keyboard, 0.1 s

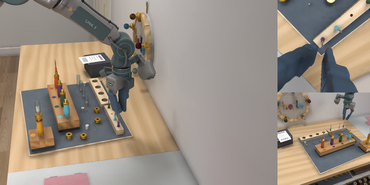R -35 707 1090, 1 100 0, 61 0 80, 13. Base. Camera 822, 2 51 86, 100 -4 0

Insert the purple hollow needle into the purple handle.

> f4
